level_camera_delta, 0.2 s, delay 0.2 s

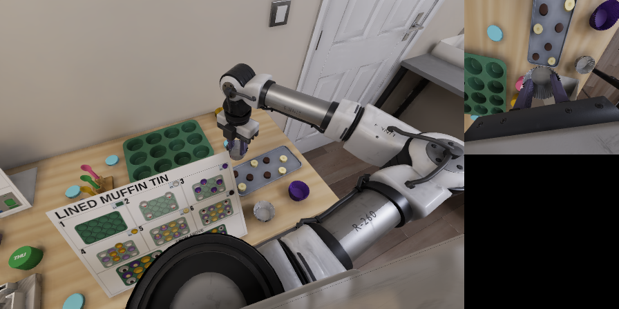R 16 471 394, 1 100 -1, 78 -1 -62, 34. Base. Head -16 52. Camera 669, 0 79 61, 100 0 0

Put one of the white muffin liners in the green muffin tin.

R441546558501493501501 B500500500
